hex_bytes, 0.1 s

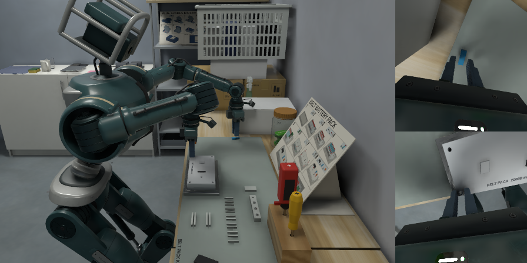R -29 577 1170, 1 100 0, -3 0 -100, 16. L 174 600 1435, 0 100 0, 18 0 -98, 24. Base. Camera 643, 0 38 92, 100 1 0

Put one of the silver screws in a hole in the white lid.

800800800800800800DAB800800800800800800C75800800800
